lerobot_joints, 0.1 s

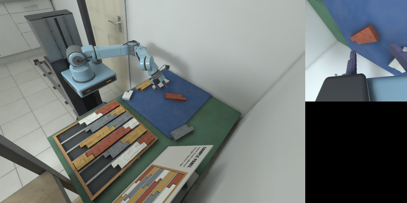R joints -71 90 -102 104 99 91 23, 641 285 107, 65 30 -70, -74 1 -68, 72. Torso joints 498. Camera 1012 -289 700, -43 52 -74, 72 69 7
{"j1.pos": -70.6, "j2.pos": 90.4, "j3.pos": -101.8, "j4.pos": 103.7, "j5.pos": 98.7, "j6.pos": 91.5, "j7.pos": 22.6, "grip.pos": 100, "t1.pos": 498.5}

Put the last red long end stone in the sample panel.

{"j1.pos": -70.2, "j2.pos": 88.1, "j3.pos": -101.6, "j4.pos": 100.2, "j5.pos": 88.4, "j6.pos": 96.8, "j7.pos": 8.1, "grip.pos": 100, "t1.pos": 496.7}
